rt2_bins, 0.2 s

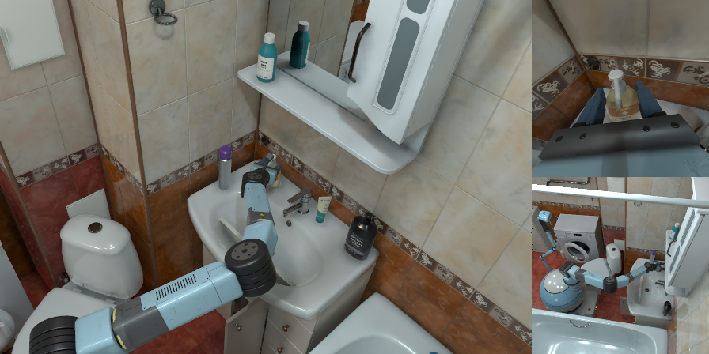R 1097 232 595, 84 43 -33, 46 -89 0, 54. Camera 106 -637 1780, 54 48 -69, 72 -68 9

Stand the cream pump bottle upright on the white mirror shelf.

0 140 135 127 129 128 127 108
